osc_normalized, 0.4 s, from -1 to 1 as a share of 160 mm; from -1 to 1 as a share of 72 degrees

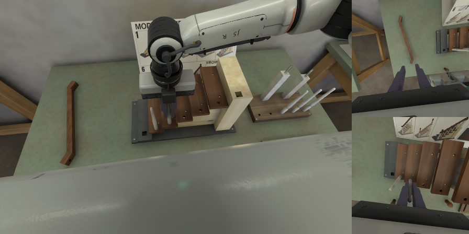R 386 -21 890, 0 1 -100, -3 -100 -1, 12. L 391 380 1078, 1 0 -100, 0 -100 0, 35. Base. Head -8 62. Camera 134 -9 1333, 47 -6 -88, -14 -99 0

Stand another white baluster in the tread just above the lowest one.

[0.000, 0.001, -0.011, 0.000, 0.000, 0.000, 0.57, 0.000, 0.000, 0.000, 0.000, 0.000, 0.000, 0.46, 0.000, 0.000, 0.000, 0.000, 0.000]
